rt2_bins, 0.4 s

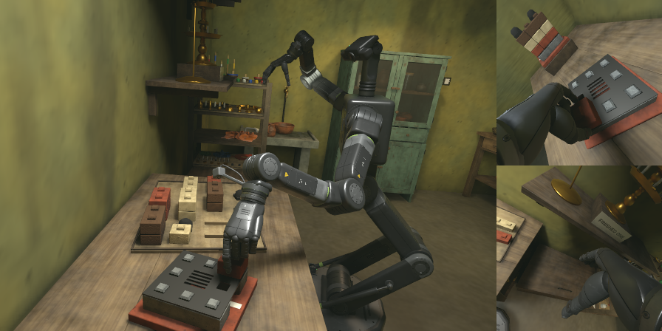R 405 -162 1241, 0 0 -100, 100 0 0, 96, tips 15 -12 123, 21 106 124, 4 106 125, -13 107 122, -28 104 102. L 327 782 892, 2 0 -100, -8 -100 0, 34, tips 15 -12 124, 15 -78 125, 6 -45 62, -11 -43 56, -22 -42 51. Base. Camera 184 1391 1324, 19 -93 -31, -97 -23 8

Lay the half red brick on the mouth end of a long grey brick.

0 128 128 128 128 128 128 0 128 128 128 128 128 128 128 128 128 128 128 128 128 128 128 128 128 127 128 128 128 205 128 128 128 128 128 128 128 128 128 128 128 128 128 128 128 128 128 128
